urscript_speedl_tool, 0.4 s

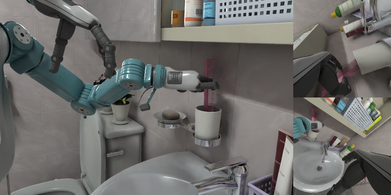R -121 58 475, 0 100 0, 96 0 -29, 96, tips 15 -12 123, 21 106 124, 4 106 125. L 180 140 707, 82 28 49, -56 28 78, 18, tips 17 -24 107, 18 -68 108, 6 -45 63. Camera 389, 0 23 97, 100 -1 0

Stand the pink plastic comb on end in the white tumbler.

speedl(in_tool([0.000, 0.000, 0.000, 0.00, 0.00, 0.00]), a=5) # right
rq_move(0) # right
set_thumb([0.000, 0.000, 0.000]) # right
set_index([0.000, 0.000, 0.000]) # right
set_middle([0.000, 0.000, 0.000]) # right
speedl(in_tool([0.087, -0.021, 0.011, -0.12, -0.12, 0.59]), a=5) # left
rq_move(248) # left
set_thumb([0.000, 0.000, 0.000]) # left
set_index([0.000, 0.000, 0.000]) # left
set_middle([0.000, 0.000, 0.000]) # left
